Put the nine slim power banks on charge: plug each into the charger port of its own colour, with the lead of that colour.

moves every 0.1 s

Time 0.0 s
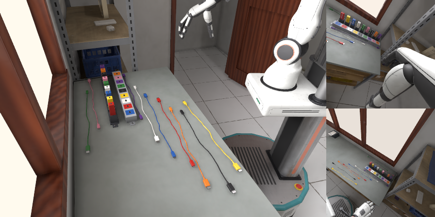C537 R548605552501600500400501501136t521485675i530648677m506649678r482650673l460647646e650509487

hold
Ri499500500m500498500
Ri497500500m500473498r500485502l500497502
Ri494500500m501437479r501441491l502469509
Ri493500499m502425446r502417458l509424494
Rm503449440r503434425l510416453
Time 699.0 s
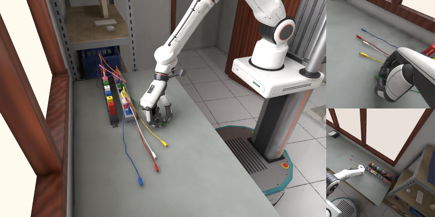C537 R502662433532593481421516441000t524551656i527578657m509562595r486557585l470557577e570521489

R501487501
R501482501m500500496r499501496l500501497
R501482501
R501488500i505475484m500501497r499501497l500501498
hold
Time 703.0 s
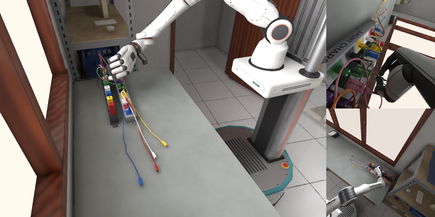C537 R431631485410536475526499404000t524551656i526578658m509564589r486560580l469560572e557536520

R501502500
hold
R501499499
hold
hold
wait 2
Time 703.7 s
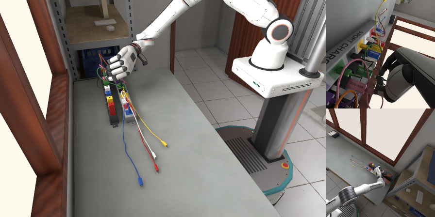C537 R431632485410536475526499403000t524551656i526578658m509564589r486560580l469560572e556537520

Rt503520488i503483490
hold
hold
R501498499t503517492i496482488
Rt502511496
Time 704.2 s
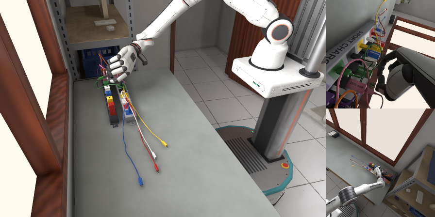C537 R431631485410536476526499403000t523559651i531573656m509564589r486560580l469560572e556537520

Ri499486492
Ri503486492
Rt504512495
Rt504513495i503485491
Ri503486491
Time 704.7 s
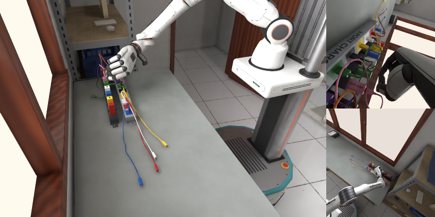C537 R431631485410536476526499403000t522559652i527573656m509564588r486560580l469560572e557537520

R502499500t504509496i503489493m500501498r500502497l500501498
R504498499500501498500t503504498i501494496m500501496r500501497l500501497
R503498498t501499500i497499498r500501497l500501497
R502498498500501499500t501500500i495499499m500500501r499501500l500500501
Rt503507497i501491494m500498505r499499504l501498504
